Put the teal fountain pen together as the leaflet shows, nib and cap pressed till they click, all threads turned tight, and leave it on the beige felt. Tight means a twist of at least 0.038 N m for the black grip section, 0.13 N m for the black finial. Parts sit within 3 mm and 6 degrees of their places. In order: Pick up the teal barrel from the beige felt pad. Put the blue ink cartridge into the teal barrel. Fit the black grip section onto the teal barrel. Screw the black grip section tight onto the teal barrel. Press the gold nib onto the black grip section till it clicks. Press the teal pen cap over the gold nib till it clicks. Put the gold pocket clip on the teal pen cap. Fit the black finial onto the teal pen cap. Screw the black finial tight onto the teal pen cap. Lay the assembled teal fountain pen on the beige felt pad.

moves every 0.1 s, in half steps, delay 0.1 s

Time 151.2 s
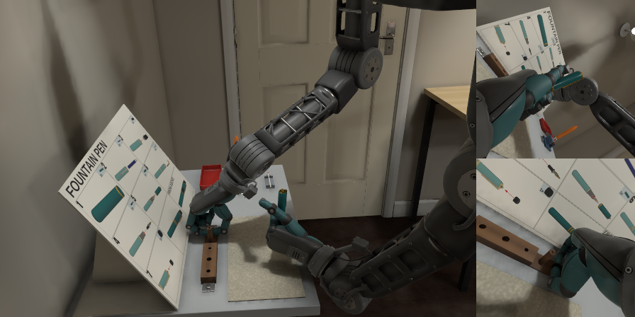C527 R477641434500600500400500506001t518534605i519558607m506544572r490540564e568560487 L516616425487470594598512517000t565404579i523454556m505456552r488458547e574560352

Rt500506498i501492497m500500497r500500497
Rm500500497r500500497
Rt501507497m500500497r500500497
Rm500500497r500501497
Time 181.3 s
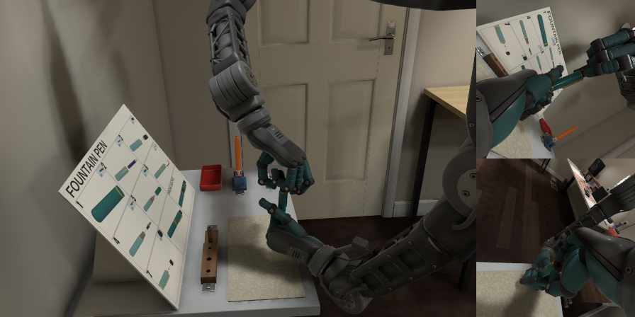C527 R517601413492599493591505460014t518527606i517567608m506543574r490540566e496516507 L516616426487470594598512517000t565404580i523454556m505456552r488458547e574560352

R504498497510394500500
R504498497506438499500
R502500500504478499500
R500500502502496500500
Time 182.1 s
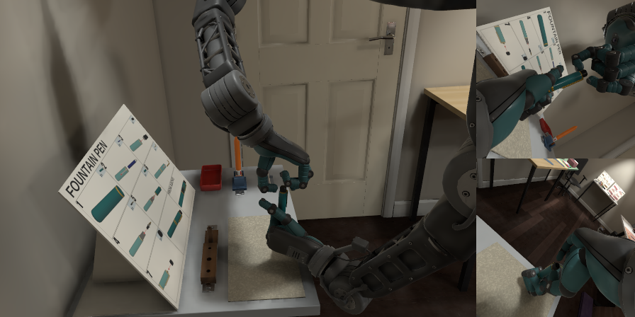C527 R518601413496600494598505519010t518529606i518565608m506543574r490540566e489515487 L516616425487470594598512517000t565404580i523454556m505456552r488458547e574560352

Rt500502500i500495500
Ri500495500
Rt500502500i500495500
Rt500503500i501495500
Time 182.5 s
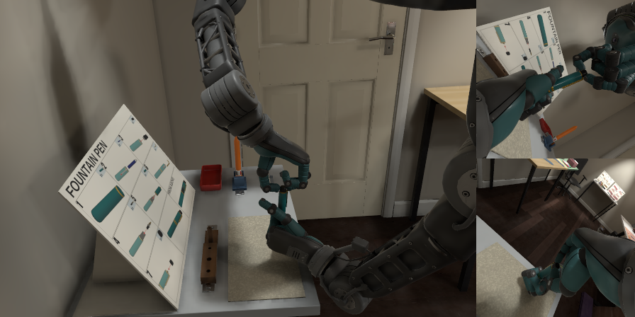C527 R518601413496600494598505519004t518532607i518559608m506543574r490540566e489515487 L516616425487470594598512517000t565404580i523454556m505456552r488458547e574560352

Rt500504500i500499500
Rt501506496i502493496m500500499r500500499
Rt502517489i504483488m500500497r500500497
Rt504525481i506476479
Rt504526481i506475479m500500497r500500497
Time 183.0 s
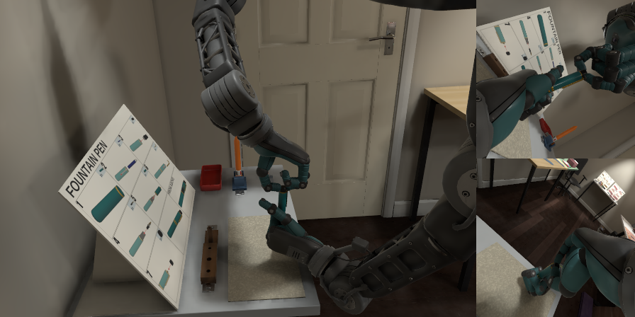C527 R518601413496600494598505519001t518534606i519557608m506544573r490540565e489515487 L516616426487470594598512517000t565404580i523454556m505456552r488458547e574560352

R500500500500512500500t504528481i506474479m500500497r500500497
R498500500496546499500t504527480m500500497e509500543
R498500500494576499500i507473478m500500497r500500497
R496500503494590499500m500500497
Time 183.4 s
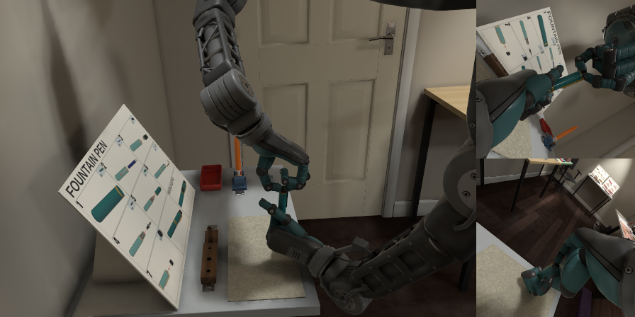C527 R518601412495600494600505506000t517536606i519557608m506544569r490540561e490515491 L516616425487470594598512517000t565404580i523454556m505456552r488458547e574560352

R498502502494594499500m500500497r500501497
R498502502492594499500
R498502502492594499500i507473477m500500497r500501498
R498500502492594499500
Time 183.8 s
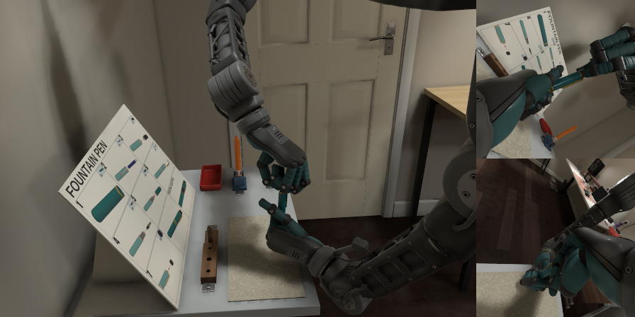C527 R517601413492600494586504450000t517536606i518558608m506544566r490541558e498517508 L516616425487470594598512517000t565404580i523454556m505456552r488458547e574560352

R498500502492594499500
R500502502492592499500m500501499r500502499
R503502504494590499500
R501502504494592499500
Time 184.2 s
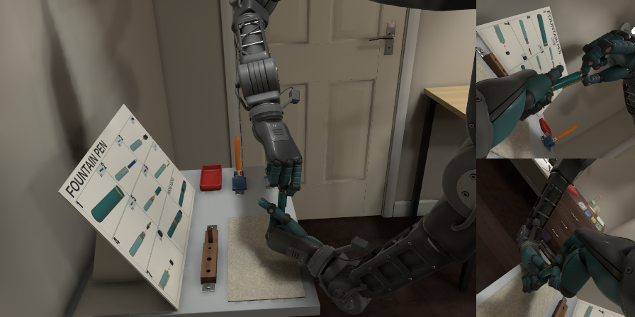C527 R517601413490599496528499404000t517536606i518558608m507544563r490542556e513524522 L516616426487470594598512517000t565404580i523454556m505456552r488458547e574560352

R499502504494596501500
R501502504494596501500
R501502504494596501500
R501502504494596501500e607558463
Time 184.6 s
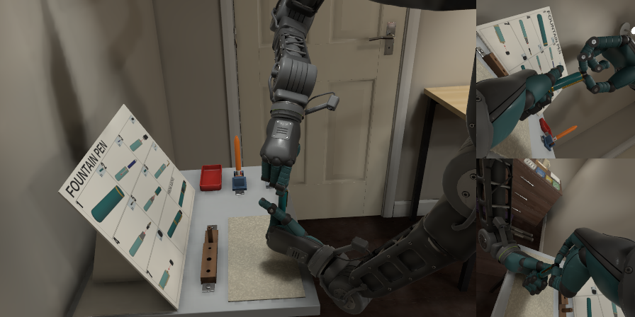C527 R517601413490599498463495407000t517536606i518558608m506545563r490543556e538538526 L516616426487470594598512517000t565404580i523454556m505456552r488458547e574560352

R503502504496596501500
R502502502496596501500
R502502502496596501500e588550417
R503502504496596501500
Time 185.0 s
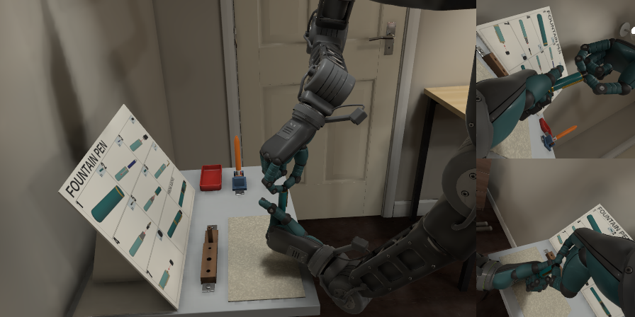C527 R517601414491600500413492451000t516536606i519558608m506545563r490543556e559549516 L516616426487470594598512517000t565404580i523455556m505456552r488458547e574560352

R503502504496596499500e571538398
R506502501496596499500 Lt498500500
R506502499498588498500 Lt497499500
R504500499500556498500 Lt496498499
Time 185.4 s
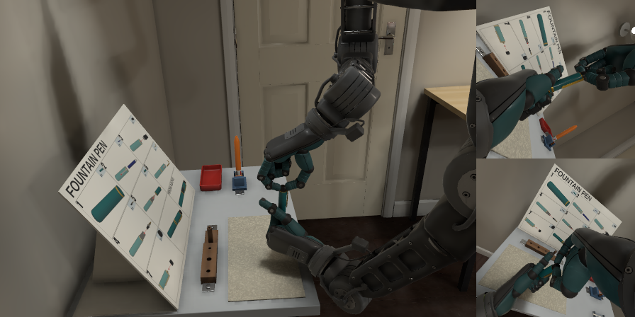C527 R517601414493600501402493517000t515536606i519558608m506545563r490543556e574557497 L516616426487470594598512517000t564404580i523455556m505456551r488458547e574561352

R502502502 Lt494497499
hold
Lt495498499
R504500499502506500500
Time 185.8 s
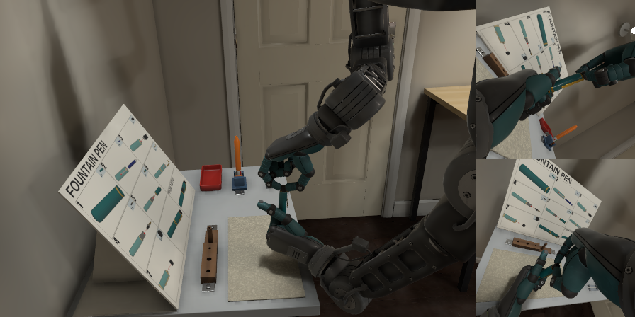C527 R517601414494600502409493540000t515536606i519558609m506545563r490543556e578558488 L516616426487470595598512517000t559402579i523455556m505456551r488458547e574561352

R502500500500522498500e504502475
R502502500498538498500t508526480 Lt499500500
R502502500498548498500
R504502499498544498500 Lt499500500
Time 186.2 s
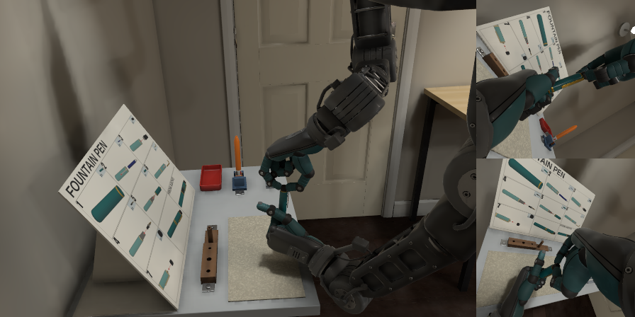C527 R518601414494600503415494553000t515536606i519558609m506545563r490543556e579558483 L516616426487470595598512517000t555400578i523455556m505456551r488458547e574560352

R504500499498528498500
hold
hold
hold
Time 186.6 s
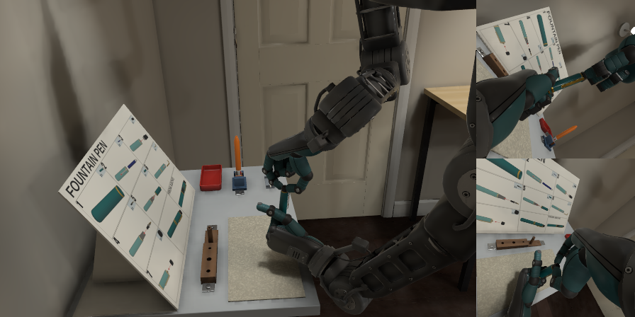C527 R518601414496600502428495569000t515536606i519558609m506545563r490543556e582558476 L516616425487470594598512517000t554400578i523455555m505456551r488458547e574560352

Rt506520487i504479485
Rt502506497i501493497
Rt500499500i500501500
Rt500497500i499504500
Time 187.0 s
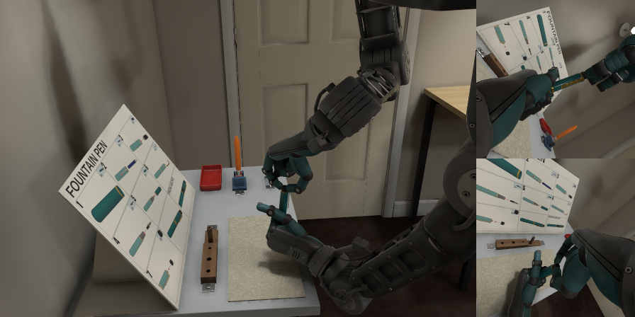C527 R518601414496600502428495569000t515536606i519558609m506545563r490543556e582558476 L516616426487470595598512517000t554400578i523455555m505456551r488458547e574560352

Rt500495500i499506500m500500501
Rt501490500i498511499m500499505r500498505
R498500500t502493500i499507499m500500506r500499505
Rm500500506r500499505
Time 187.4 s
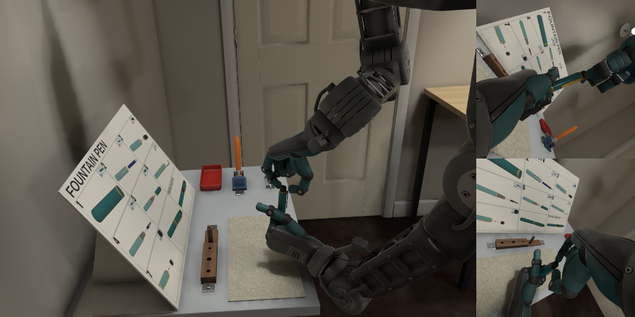C527 R518601414496600502428495569010t515530606i518565609m506544564r490543557e582558476 L515616425487470594598512517000t554400578i523454556m505456552r488458547e574560352

Rt501500500m500500506r500499505
Ri500499500m500499505r500499505
Rr500499504
hold
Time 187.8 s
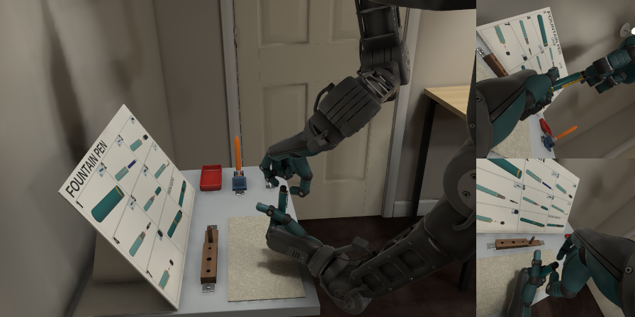C527 R518601414496600502428495569015t517526606i517568608m506544572r490541563e582558476 L516616425487470594598512517000t554400578i523454556m505456552r488458547e574560352

Rm500500501
R500500500502490502500t500501500i500499500
R496500499505452503500e477502558
R494500501507414505500
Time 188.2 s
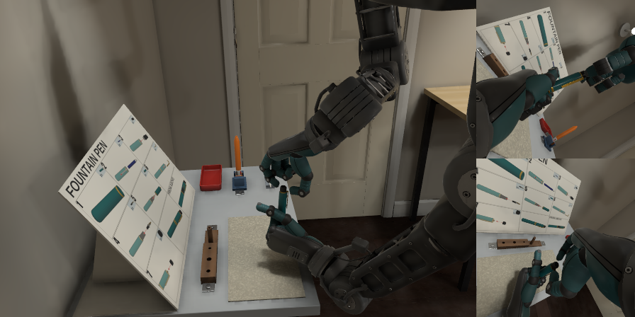C527 R518601414495600503424494565013t517527606i517567608m506543574r490540566e582558477 L516616425487470594598512517000t554400578i523454556m505456552r488458547e574560352

R494500503507394505500
R498500500507390503500e434474634
R498500498507388505500
R496500501507388505500
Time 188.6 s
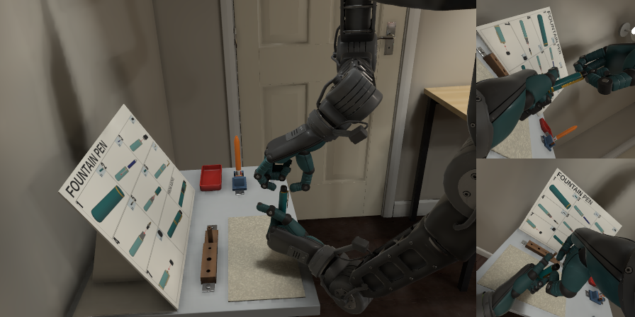C527 R517601414489599502401490495013t517527606i517567608m506543574r490540566e572556500 L516616425487470594598511517000t554400578i523454556m505456552r488458547e574560352

R498500500507388503500e405444604
R498498498507390503500
R498498498507392505500e385432569
R500498498507394503500
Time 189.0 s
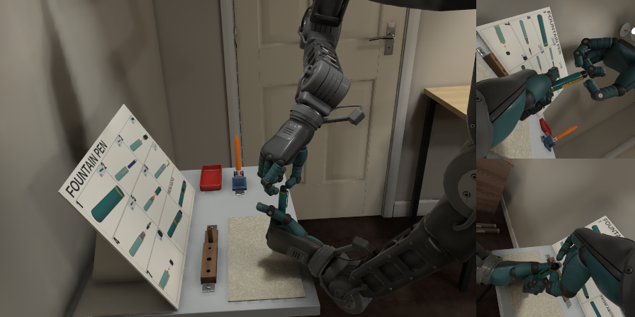C527 R516601414486599499428489432013t517527606i517567608m506543574r490540566e553545521 L516616426487470594598512517000t554400578i523454556m505456552r488458547e574560352

R498498498507404503500
R498498498504412501500
R500500498504430499500
R496500499502460500500
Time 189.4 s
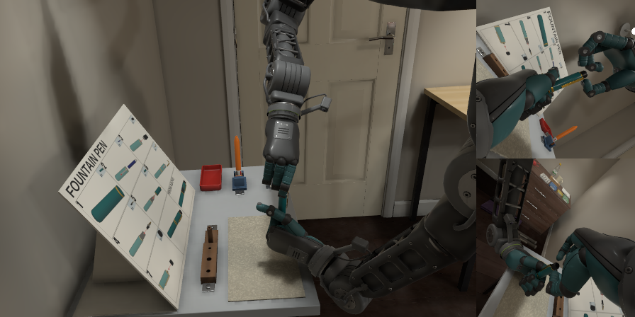C527 R516601413485599493496492400013t517527606i517567608m506543574r490540566e529532528 L516616425487470594598512517000t554400578i523454556m505456552r488458547e574560352

R500500498
R504500499
hold
R500500500502500498500
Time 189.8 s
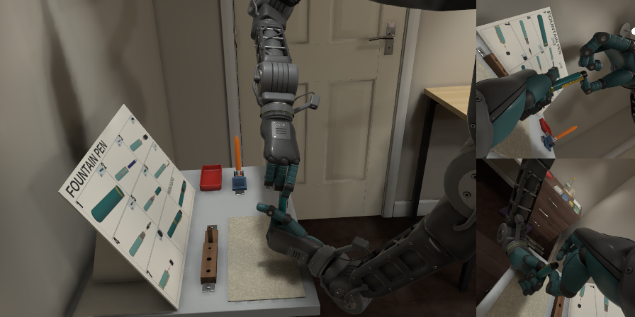C527 R516601413486599492506493400013t517527606i517567608m506543574r490540566e521527527 L516616425487470594598512517000t554400578i523454556m505456552r488458547e574560352

R504498499505500491500
R504498499508500487500t501504500i501495500
hold
Ri501495500
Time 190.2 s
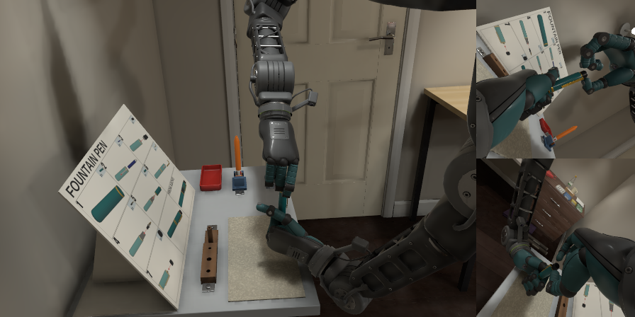C527 R517601413492600495506496400010t517529606i518564608m506543574r490540566e519526526 L516616425487470594598512517000t554400578i523454556m505456552r488458547e574560352

Rt500502500i500495500
R502500500t500502500i500495500
Rt500502500i501495500
Rt500503500i501495500
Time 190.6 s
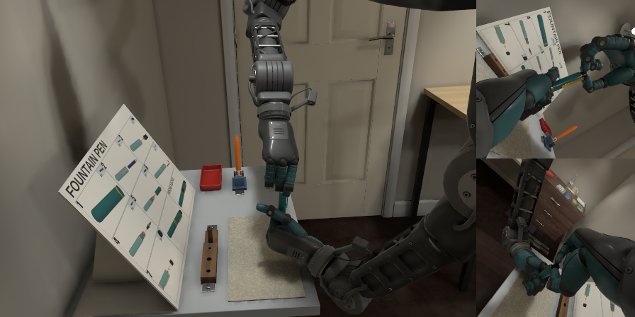C527 R517601413492600496506496400004t518532606i518558608m507543574r490540566e518526525 L516616425487470594598512517000t554400578i523454556m505456552r488458547e574560352

Rt500502499i500497499
Rt501513493i502488492m500500498r500500498
Rt503523485i505479483m500500497r500500497
R500502500500508498500t504527481i506475478m500500497r500500497
R500502502498526498500t503524484i504477481m500500497r500500497
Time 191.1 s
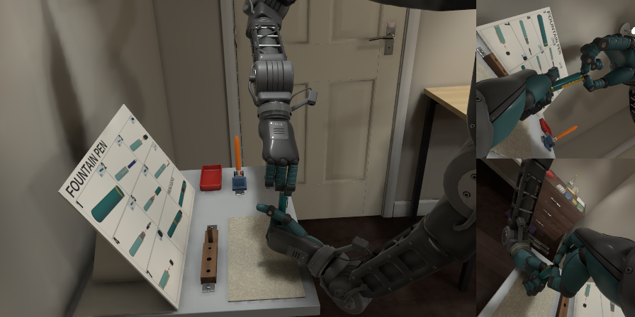C527 R517601413492600496506496400001t518534606i520557609m507543572r490541564e518526525 L516616426487470594598512517000t554400578i523454556m505456552r488458547e574560352

R500502502498544498500t503522486i505478483m500500497r500500497
R500502502496550499500t503521487i504479484m500500497r500500497
R498502502496552499500t505523484i506476481m500500497r500500497
R498500502496552499500t506525482i506475479m500500497r500501497
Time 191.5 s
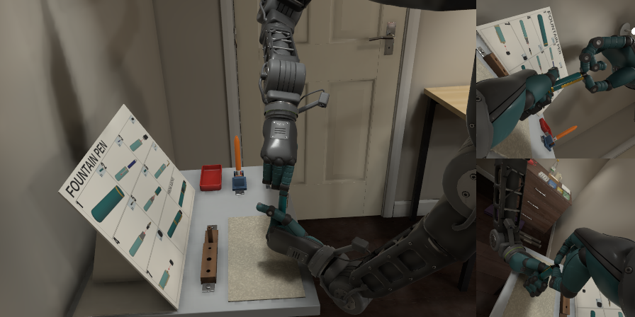C527 R517601413493600495480494402000t515535606i519557609m507543569r490541560e529532527 L516616425487470594598511517000t554400578i523454556m505456552r488458547e574560352

R500502502496552499500t508528479i507473476m500500497
R500502502496550501500i507473476m500500497r500501498
R500502502498542500500r500501498
R498500502500526500500m500501498
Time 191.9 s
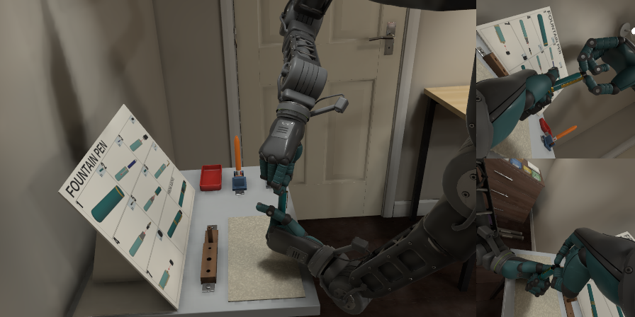C527 R517601413493600495447492416000t513535606i519557609m507543565r490542557e543539526 L516616426487470594598511517000t554400578i523454556m505456552r488458547e574560352

R498500502500510500500
hold
hold
Rt507518489i503481487
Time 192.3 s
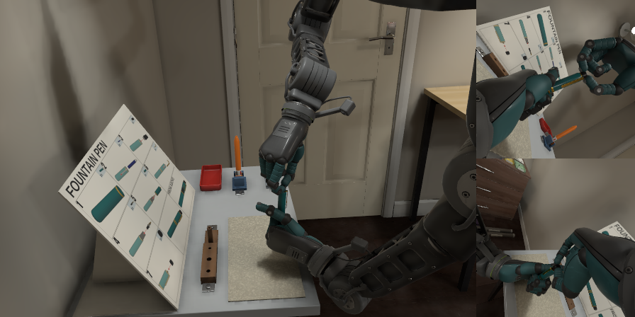C527 R517601413493600495438492422000t512536606i519557609m507544563r490542556e546541525 L516616426487470594598512517000t554400578i523454556m505456552r488458547e574560352

Rt501503498i500496498
Rt500498500i500502500
Rt500496500i499504500
Rt501492500i499509499m500500502r500499502
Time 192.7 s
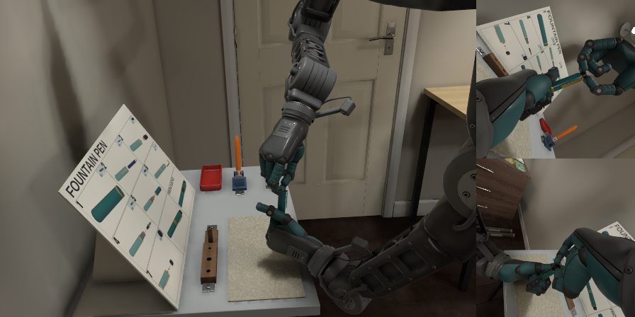C527 R517601414493600495438492422001t511535606i519557609m507544563r490542556e546541525 L516616426487470594598512517000t554400578i523454556m505456552r488458547e574560352

Rt503491500i498512499m500499506r500499505
Rt504494500i499508499m500498507r500499505
Rt504498500i500502499m500499507r500499506
Ri500499500m500500505r500499505
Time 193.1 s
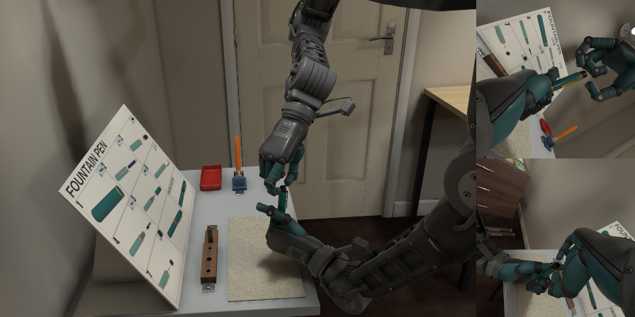C527 R517601414493600495438492422015t514526606i517569608m507543568r490541560e546541525 L516616425487470594598512517000t554400578i523454556m505456552r488458547e574560352

Rr500499504
Ri500499500m500501502
Rr500500501
hold
R498502500
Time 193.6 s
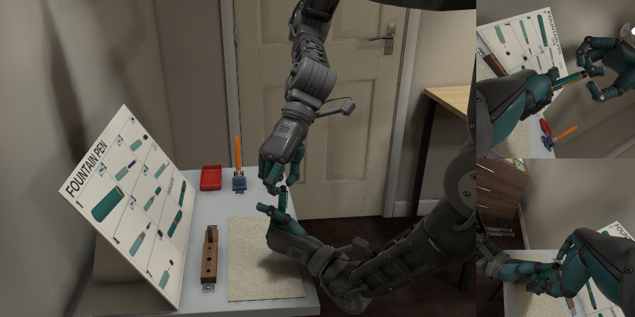C527 R517601414493600495438492422015t517526606i517568608m507544574r490540566e547541525 L516616425487470594598512517000t554400578i523454556m505456552r488458547e574560352

R496504499
Rt501505500i500495500
hold
Ri501495500
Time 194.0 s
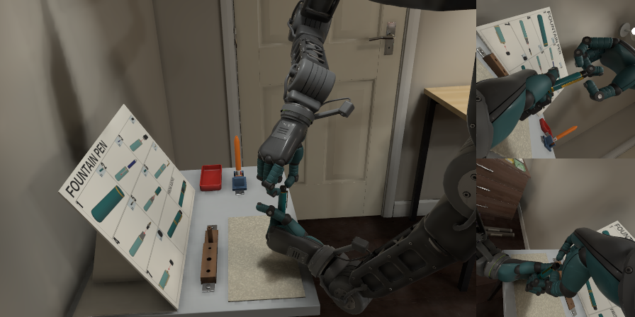C527 R517601413493600495438492422013t517527606i517566608m507544574r490540566e546542525 L516616425487470594598512517000t554400578i523454556m505456552r488458547e574560352

Ri500495500
Rt500501500i500495500
Rt500502500i500495500
Rt500503500i501495500
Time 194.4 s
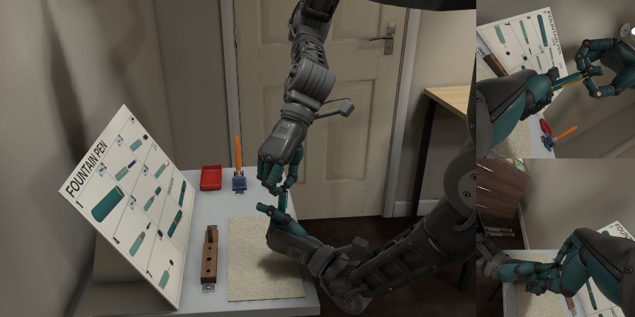C527 R517601413493600495438492422005t517531606i518559608m507544574r490540566e546542525 L516616425487470594598512517000t554400578i523454556m505456552r488458547e574560352

Rt500504500i500497500
Rt501502499i501497498
Rt502515492i503485490m500500498r500500498
Rt504526482i506476480m500500497r500500497
Rt504530477i507473475m500500497r500500497
Rm500500497r500500497
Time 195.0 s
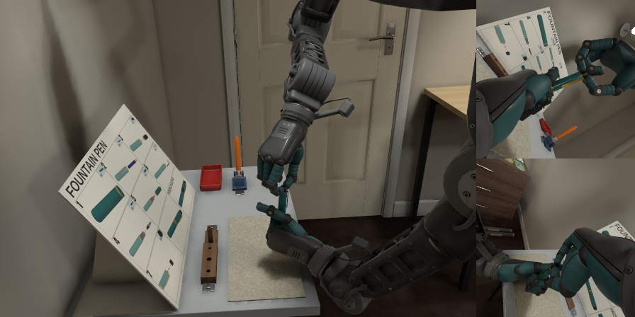C527 R517601413493600495438492422001t518534606i519557608m507544572r490540564e546542525 L516616426487470594598512517000t554400578i523454556m505456552r488458547e574560352

Rt504530477i507471474m500500497r500500497
R500500500500506500500m500500497r500500497
R500502500498524498500i508470473m500500497r500500497
R500502500498542498500
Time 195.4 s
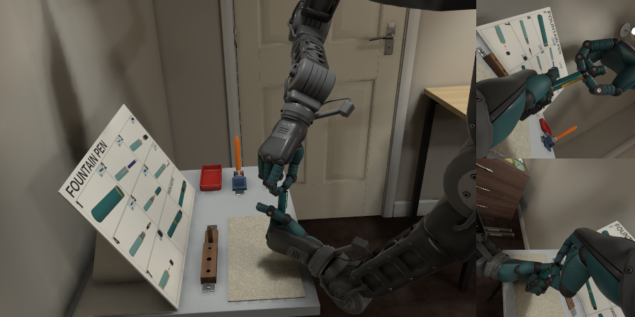C527 R517601414492600495437492423000t518536606i518558608m507544568r490540560e547542525 L516616425487470594598511517000t554400578i523454556m505456552r488458547e574560352

R502500500498548498500m500500497r500501498e546528472
R500500502498548498500
R498500502498548498500m500500497r500501498
R500502502498548498500
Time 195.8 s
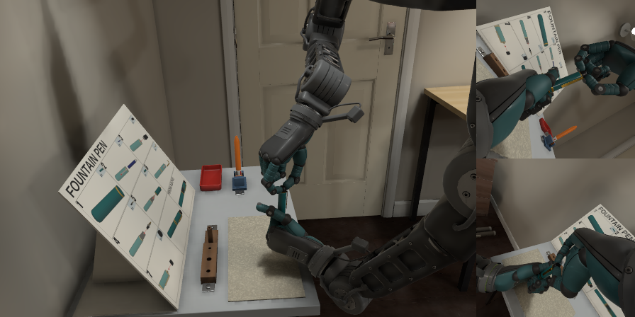C527 R517601414493600495416491447000t515536606i518558608m507544565r490541557e556547520 L516616426487470594598511517000t554400578i523454556m505456552r488458547e574560352

R502502500498548498500m500501498r500501499
R502500500498548498500t509527478i508470475r499502499e537524456
R500500502498550498500t510528476i508469473
R500500502498542498500
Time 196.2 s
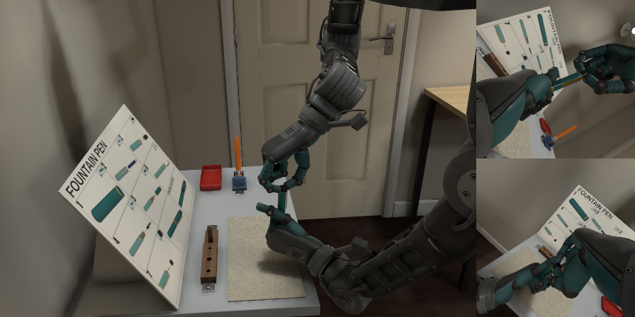C527 R517601414493600495404492475000t513537606i519558608m507545563r490542556e565552511 L516616426487470594598511517000t554400578i523454556m505456552r488458547e574560352

R502500500500524498500
hold
hold
R500502500500500500500
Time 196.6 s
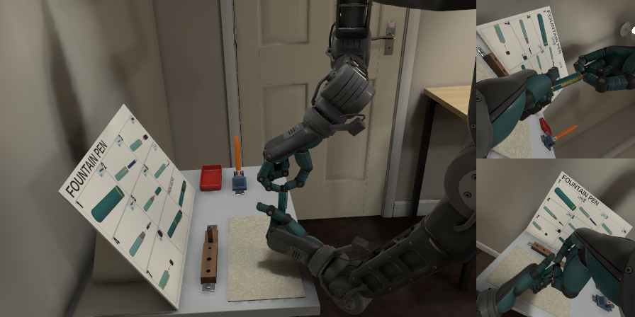C527 R517601414493600496400493498000t513537606i519558608m507545562r489543555e569554505 L516616426487470595598511517000t554400578i523454556m505456551r488458547e574560352

hold
hold
R500500502500522498500
R502500502498544498500
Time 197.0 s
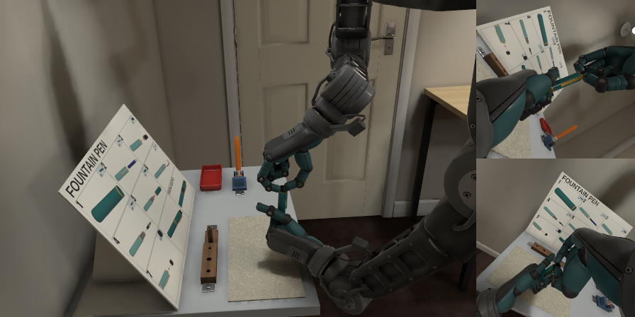C527 R517601414493600496400492498000t513537606i519558608m507545562r489543555e569554505 L516616426487470595598511517000t554400578i523454556m505456551r488458547e574560352

R504500497495554497500e533514440
R504500499498550498500
R500500502500532498500
hold
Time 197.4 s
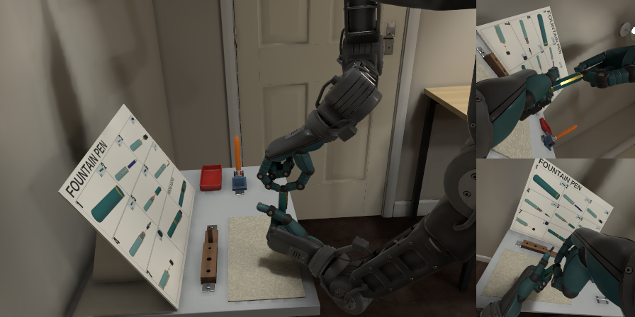C527 R517601414492600496405494530000t513537606i519558608m507545562r489543555e575557495 L516616426487470595598511517000t554400578i523454556m505456551r488458547e574560352

hold
R500500500500502500500
hold
hold
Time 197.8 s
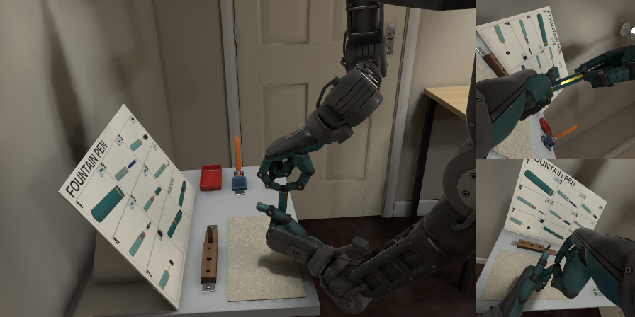C527 R517601414493600496407494535000t513537606i519558608m507545562r489543555e576557493 L516616426487470595598512517000t554400578i523455556m505456551r488458547e574560352

Rt509523483i505475482
Rt503509495i501490495
Rt500499500i500501500
Rt500497500i500504500
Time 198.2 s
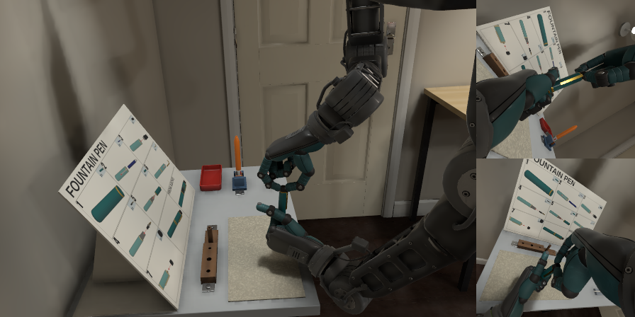C527 R517601414492600496407494535000t513536606i519558609m507545562r489543555e576557493 L516616426487470595598511517000t554400578i523455556m505456551r488458547e574560352

Rt500495500i500505499
Rt502488500i499511499m500499505r500498504
Rt503491501i499508500m500499506r501497506
Rt503495501i499504500m500500507r501498507
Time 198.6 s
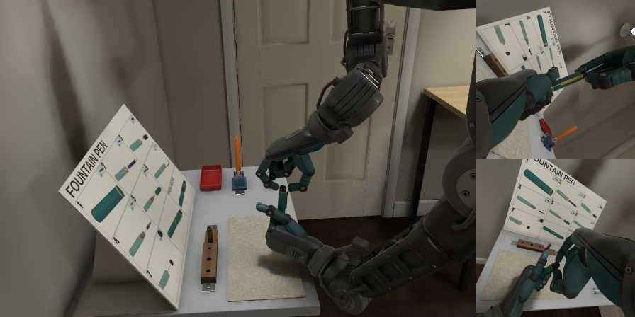C527 R517601414493600496407495536010t513530606i518565608m507544563r489543556e576557493 L516616425487470594598512517000t554400578i523454556m505456552r488458547e574560352

Rm499500506r500499506
Rm499500505r500500504
Rt501500500m500500504r500500503
Rm500500502
